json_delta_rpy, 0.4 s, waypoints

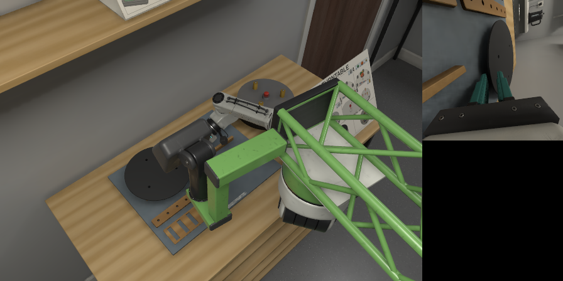R 866 28 44, -9 89 -44, -5 44 90, 22. Base. Camera 106 369 1120, 55 -32 -77, -52 -85 -1

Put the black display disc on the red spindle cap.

{"arm": {"position": {"x": -2.2, "y": 21.6, "z": -10.9}}}
